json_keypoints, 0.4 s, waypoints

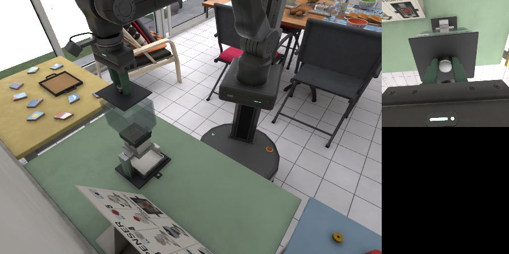R 604 -299 364, 0 0 -100, -30 -95 0, 27. Camera 1022 73 724, -66 -27 -70, -36 93 -1
{"arm": {"points": [603.9, -299.0, 484.5, 610.8, -277.1, 364.4, 596.7, -321.6, 364.6]}}

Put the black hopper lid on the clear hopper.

{"arm": {"points": [603.1, -298.8, 482.3, 606.1, -289.6, 362.2, 599.9, -309.0, 362.3]}}
